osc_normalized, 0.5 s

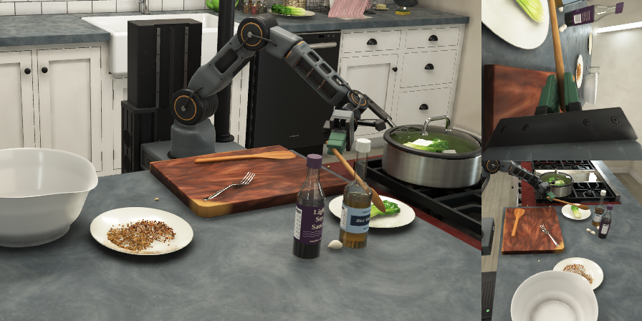R 584 139 1041, 61 -71 -36, 20 -30 93, 11. Camera 2032 -1020 1638, -81 49 -33, 50 86 5

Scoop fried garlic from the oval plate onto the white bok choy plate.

[-0.270, -0.281, 0.128, -0.015, 0.015, -0.027, 1.00]
